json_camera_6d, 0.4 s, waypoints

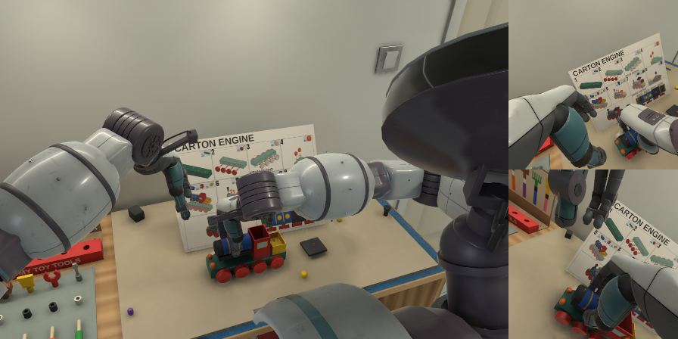R -57 181 1012, -2 83 55, -36 -52 77, 35, tips 21 28 153, 33 84 154, 9 83 155. L -164 74 927, 26 85 46, 22 41 -89, 68, tips 21 -13 153, 34 -102 155, 9 -102 154. Base. Camera 822, 2 -83 -56
{"right": {"position": [-0.057, 0.181, 1.012], "rotation": [-0.932, 0.186, -0.312, -0.363, -0.522, 0.772], "gripper": 0.035, "thumb": [0.021, 0.028, 0.153], "index": [0.033, 0.084, 0.154], "middle": [0.009, 0.083, 0.155]}, "left": {"position": [-0.164, 0.074, 0.927], "rotation": [0.941, -0.329, 0.078, 0.216, 0.408, -0.887], "gripper": 0.068, "thumb": [0.021, -0.013, 0.153], "index": [0.034, -0.102, 0.155], "middle": [0.009, -0.102, 0.154]}, "base": [0.000, 0.000, 0.000]}

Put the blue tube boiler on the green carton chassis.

{"right": {"position": [-0.057, 0.187, 1.017], "rotation": [-0.931, 0.184, -0.314, -0.363, -0.524, 0.770], "gripper": 0.020, "thumb": [0.021, 0.037, 0.152], "index": [0.033, 0.079, 0.153], "middle": [0.009, 0.079, 0.153]}, "left": {"position": [-0.164, 0.074, 0.928], "rotation": [0.941, -0.329, 0.078, 0.216, 0.408, -0.887], "gripper": 0.068, "thumb": [0.021, -0.013, 0.153], "index": [0.034, -0.102, 0.155], "middle": [0.009, -0.102, 0.154]}, "base": [0.000, 0.000, 0.000]}
